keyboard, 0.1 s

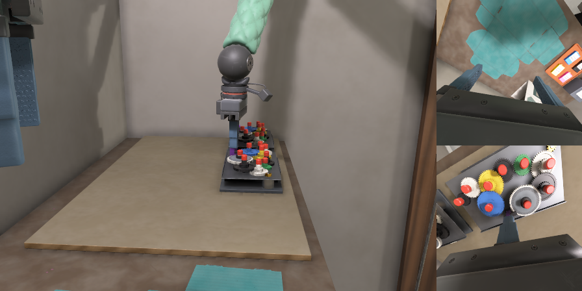R 42 257 974, 0 100 0, -25 0 -97, 0. L -148 59 273, 0 100 0, 34 0 -94, 110. Base. Camera 1153, 0 26 97, 100 0 0

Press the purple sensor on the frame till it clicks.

-
